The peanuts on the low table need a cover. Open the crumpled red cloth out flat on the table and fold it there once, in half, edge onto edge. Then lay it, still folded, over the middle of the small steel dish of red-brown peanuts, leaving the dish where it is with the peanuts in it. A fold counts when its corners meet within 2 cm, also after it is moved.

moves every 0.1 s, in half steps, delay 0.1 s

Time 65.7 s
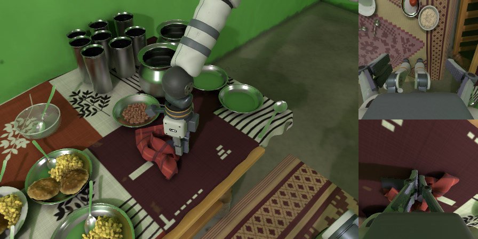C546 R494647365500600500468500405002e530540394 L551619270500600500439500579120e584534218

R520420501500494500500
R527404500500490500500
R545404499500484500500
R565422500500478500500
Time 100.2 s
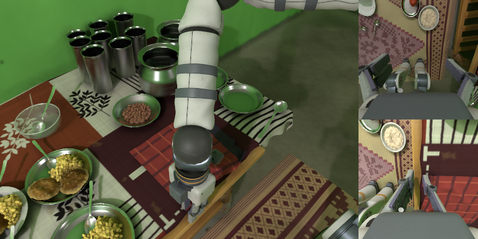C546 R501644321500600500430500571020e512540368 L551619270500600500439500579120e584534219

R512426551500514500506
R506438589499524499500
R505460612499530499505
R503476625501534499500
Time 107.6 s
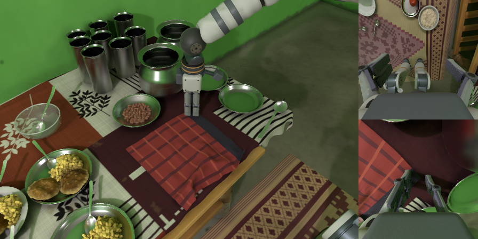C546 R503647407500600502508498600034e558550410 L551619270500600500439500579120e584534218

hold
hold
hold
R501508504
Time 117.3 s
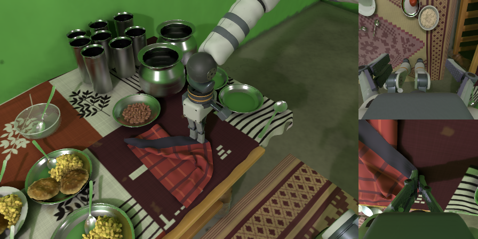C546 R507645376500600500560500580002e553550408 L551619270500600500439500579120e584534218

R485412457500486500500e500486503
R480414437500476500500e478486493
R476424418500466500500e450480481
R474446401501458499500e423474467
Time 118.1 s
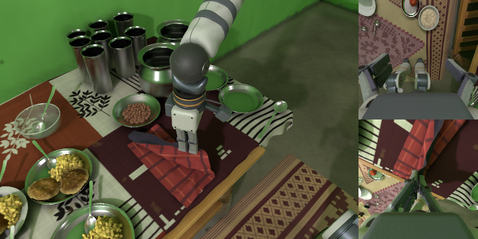C546 R500625348500600501525499597002e536540400 L551619270500600500439500579120e584534219

R491558419497466500500e416470400
R495566439497476500500
R498566453499484501500
R499562466497490503500
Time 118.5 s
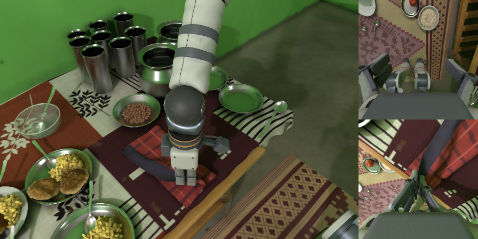C546 R498636334501600501505499600002e518532380 L551619270500600500439500579120e584534218

R500554476496492501518
R499536487497494500500
hold
hold
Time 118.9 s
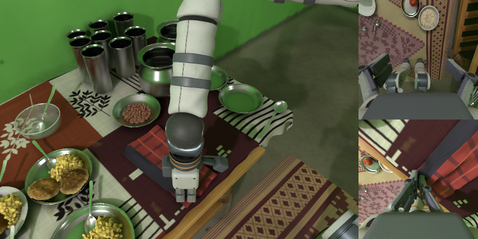C546 R498645329501600500501500600007e513535370 L551619270500600500439500579120e584534218

hold
hold
R499502499
R500502494
R500504489
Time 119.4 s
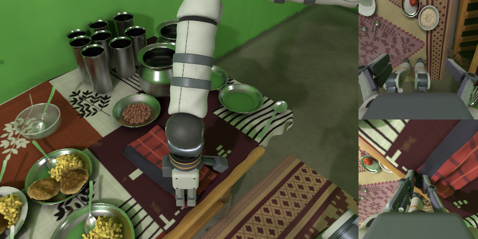C546 R498645329500600500500500600020e513535370 L551619270500600500439500579120e584534218

R501504480
R500502473
R499500466
R500500465
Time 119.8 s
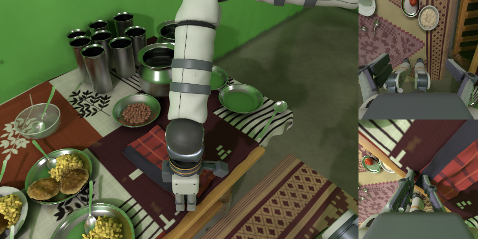C546 R498646326500600500500500600020e511536366 L551619270500600500439500579120e584534218

R500500476
R500500489
hold
hold
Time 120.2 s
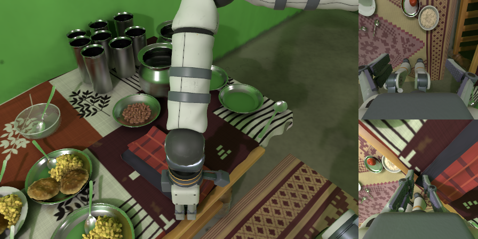C546 R498646321500600500501500600020e510536362 L551619270500600500439500579120e584534218

hold
R500478500500500500510
R497454506500498500533
R489438526500484500500e520472557
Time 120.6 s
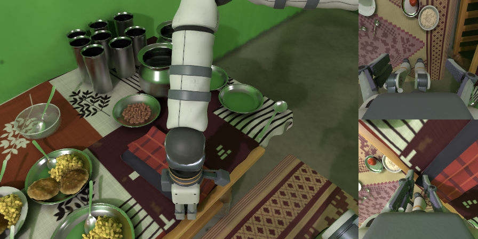C546 R498645321500600500501500600020e510535363 L551619270500600500439500579120e584534218

R481442553500468500540
R471468581500450500540
R465494600500440500540
R459512612503434500540
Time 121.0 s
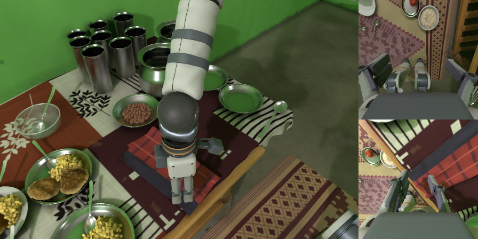C546 R494635332500600499478501598059e515531375 L551619270500600500439500579120e584534218

R457514613501432501540
R459518612501430501540
R462524603501434501540
R470544577503452500531
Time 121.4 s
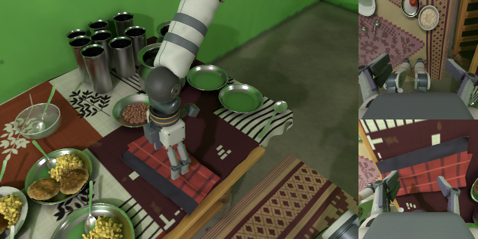C546 R486637352500600499438501579099e522534386 L551619270500600500439500579120e584534218

R483562543503474500500
R492562515
R498548507
R501530504500502503500
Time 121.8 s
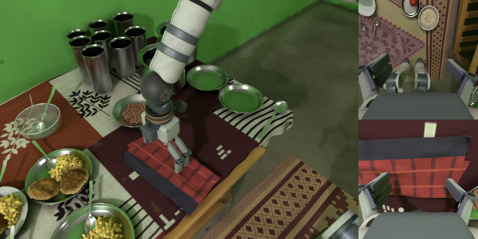C546 R483647360501600500426501567120e519537382 L551619270500600500439500579120e584534218

R505518509500504503500
R509508513500508500500
R513502518500510500500
R515500519500510500500
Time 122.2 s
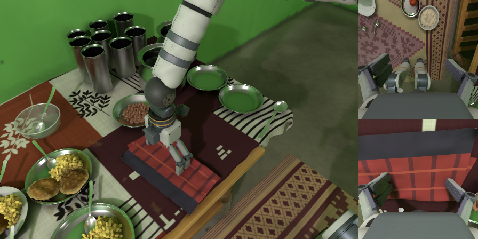C546 R484651362500600500428500570119e519538381 L551619270500600500439500579120e584534218

R516500520500510500500
R516500520500510500500e516502523
R515500519500510500500e515506522
R508500512
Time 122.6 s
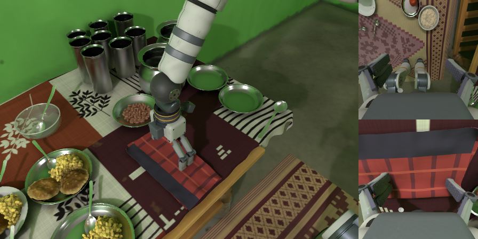C546 R487651366500600500433500574119e521538384 L551619270500600500439500579120e584534218

hold
hold
R506500500500506500500
R510498502501512499494
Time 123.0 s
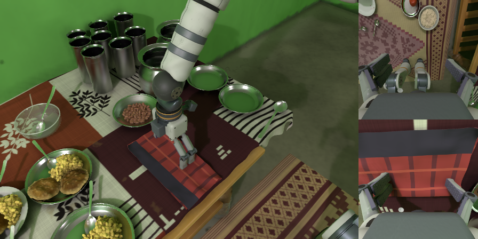C546 R488651367500600500434500576119e522538386 L551619270500600500439500579120e584534218

R508484503
R500466503500504500490
R488438505500498500490
R474418507500496500460
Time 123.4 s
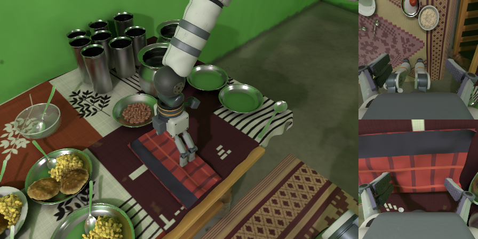C546 R489648368500600500438500579116e525537389 L551619270500600500439500579120e584534218

R450416514500494500464
R428426520500494500460
R414436525501492499475
R413440523501492499481
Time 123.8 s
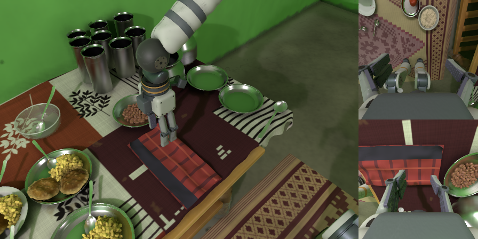C546 R481633370500600500436500577059e531537396 L551619270500600500439500579120e584534218

R423448519500494500500
R441460516500496500500
R466478510
R484492504501498501500
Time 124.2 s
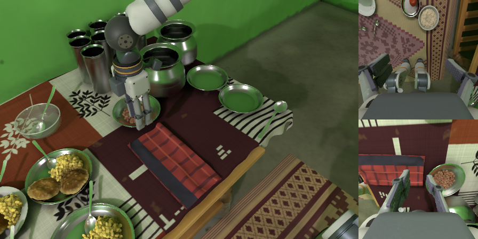C546 R466623374501600499433501574040e524533389 L551619270500600500439500579120e584534218

hold
hold
hold
R501522501499500499500
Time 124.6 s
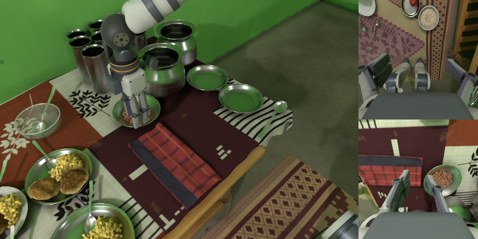C546 R465622374500600500432500574040e523533388 L551619270500600500439500579120e584534218

R500546503497500497500
R500576506496500496500
R500590506494500497500
R501592504494500497500
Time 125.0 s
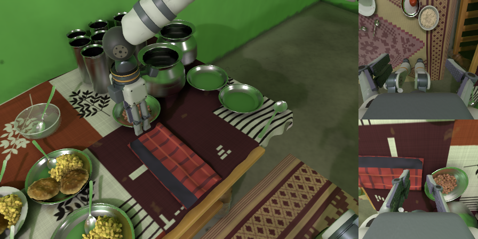C546 R465630375502600498432503574040e520535383 L551619270500600500439500579120e584534218

R500580503
R499558501
R501538501501500501489
R503518497
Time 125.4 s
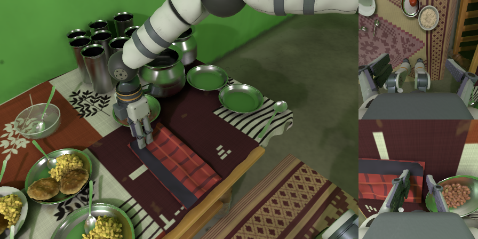C546 R465646375504600496432506573040e516545374 L551619270500600500439500579120e584534218

R506508492501500501478
R510506488
R513506485499500499460
R512506486
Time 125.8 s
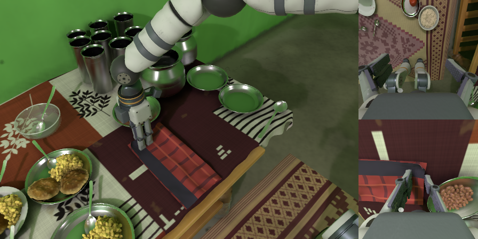C546 R467647374503600497432504574018e516545374 L551619270500600500439500579120e584534218

R509504492
hold
R506504497
hold
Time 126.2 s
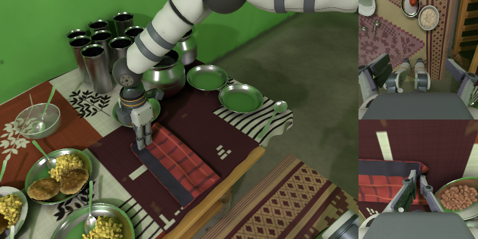C546 R467647373503600497433505574007e516544375 L551619270500600500439500579120e584534218

R503506497
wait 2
R507486496501498501500
R513466496503496503500
R517440498505494506500e529446558
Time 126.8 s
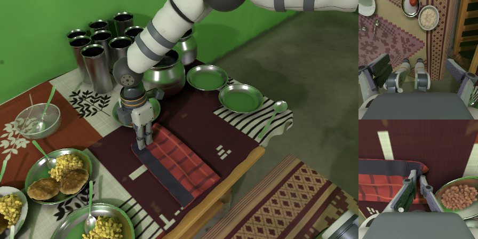C546 R468646373502600497432504573007e516543375 L551619270500600500439500579120e584534218

R520428498507494505500
R519432497505494506500
R514448498504496504500
R510470499
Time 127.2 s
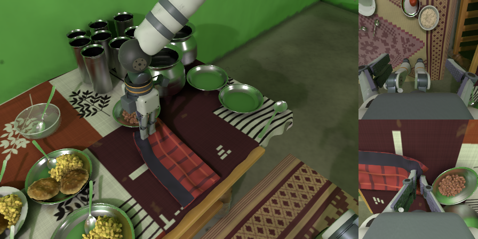C546 R471633372498600501429498571007e522535386 L551619270500600500439500579120e584534218

hold
R501498501501500499500
hold
R500500500
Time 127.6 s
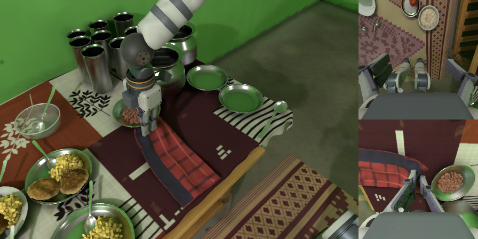C546 R472631372498600501429497570007e525534390 L551619270500600500439500579120e584534218

hold
R504488502501498501500
R514468506503494503500
R525442507504490504500
R535418511507488507500e582546568
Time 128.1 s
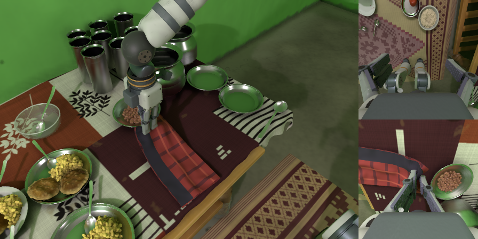C546 R473629373497600502428496569007e528535393 L551619270500600500439500579120e584534218

R537402520508486509500e582536560
R537392531509486510500e577522548
R528390537511484509500
R518392543512484510500
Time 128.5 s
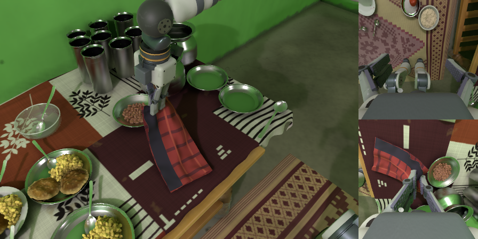C546 R479614375491599505423490563007e544542405 L551619270500600500439500579120e584534218

R494412552515486513500
R463446564516492518500
R434484567519496521500
R420516563518498522500
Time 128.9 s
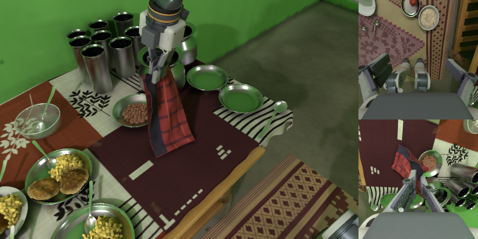C546 R481595383482598511419479555007e551544408 L551619270500600500439500579120e584534218

R417536557518498522500
R419548553515498522500
R422558551515498522500
R427566548513500523500
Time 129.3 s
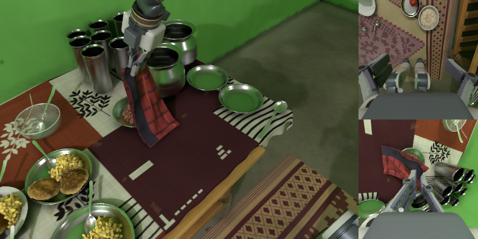C546 R464600396468592522423462551007e546542406 L551619270500600500439500579120e584534218

R436574543512500522500
R442582540511500517500
R449584533508498514500
R455582531508498512500
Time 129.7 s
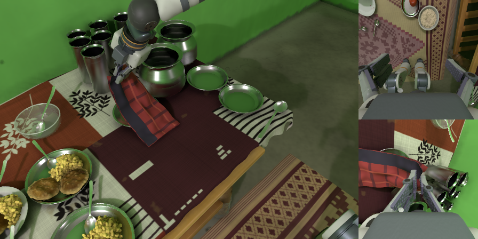C546 R453612403458586528428450548007e537539401 L551619270500600500439500579120e584534218

R462574527505498509500
R468566524
R469558520
R471550516501500501500
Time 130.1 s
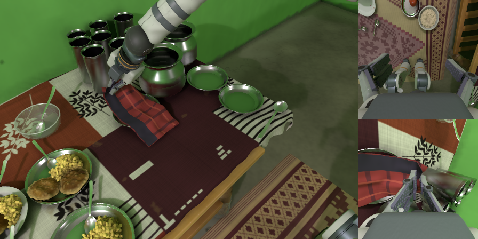C546 R444628410453582532431443545007e524538388 L551619270500600500439500579120e584534218

R477540510501500501517
hold
R497508503
hold
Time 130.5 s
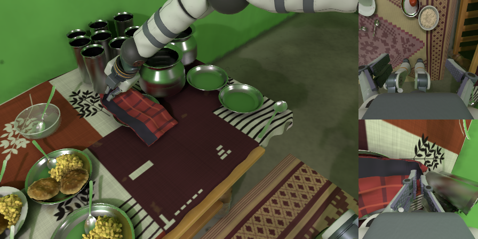C546 R440636412452582532431443545007e519547379 L551619270500600500439500579120e584534218

hold
hold
hold
hold
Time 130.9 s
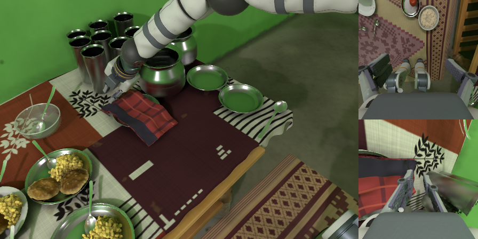C546 R440636412452582532431443544024e519547379 L551619270500600500439500579120e584534218

hold
hold
hold
hold
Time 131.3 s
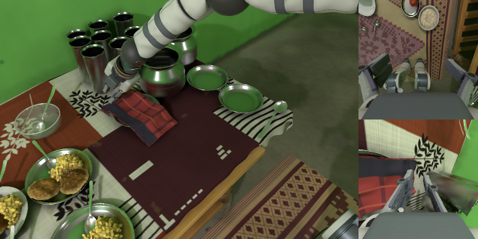C546 R440636412452582532431443544024e519547379 L551619270500600500439500579120e584534218

hold
hold
R501476499500500500508
R509450495500500500525
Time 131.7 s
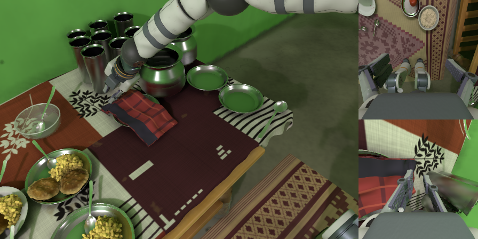C546 R440636412452582532431443544024e519547379 L551619270500600500439500579120e584534218

R524420491497500497500
R542410486493502493540
R563414477485502481537
R582424468479500468533e596526586
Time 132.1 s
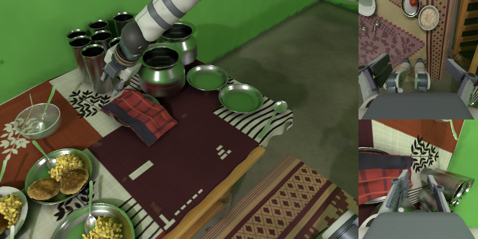C546 R444623411454583531430444545056e525536390 L551619270500600500439500579120e584534218

R596436466473498459500e574524557
R602436469471500456528e551516535
R603440470471500456500e539512524
R599442469472500458521
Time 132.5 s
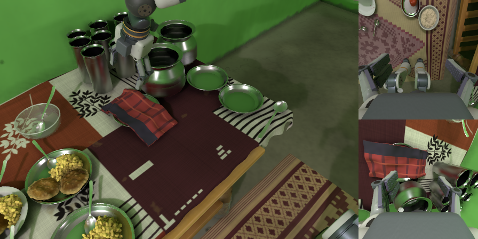C546 R460610405473595517421468552099e541541403 L551619270500600500439500579120e584534218

R587450474476500462500
R569460477481500471500
R542476486488500481500
hold
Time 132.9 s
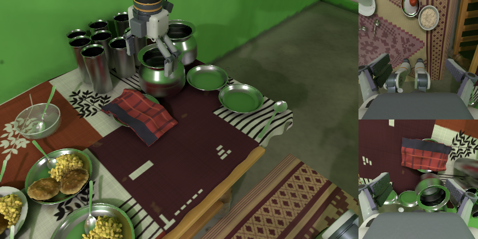C546 R476600400495600502417495555120e546542406 L551619270500600500439500579120e584534218

hold
R501500501500500497500
hold
hold
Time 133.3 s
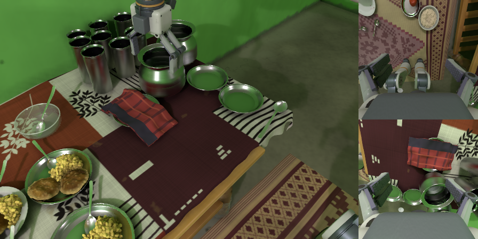C546 R479599399499600500417500555120e546542406 L551619270500600500439500579120e584534218

hold
hold
hold
hold
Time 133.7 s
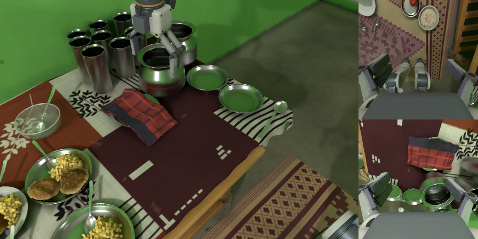C546 R479599399500600500417500555120e546542406 L551619270500600500439500579120e584534218

hold
hold
hold
hold
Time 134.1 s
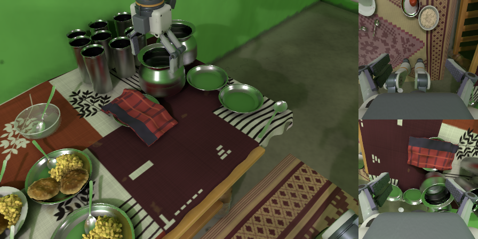C546 R479599399500600500417500555120e546542406 L551619270500600500439500579120e584534218

hold
hold
hold
hold
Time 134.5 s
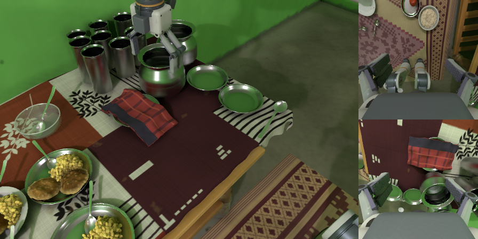C546 R479599399500600500417500555120e546542406 L551619270500600500439500579120e584534218

done
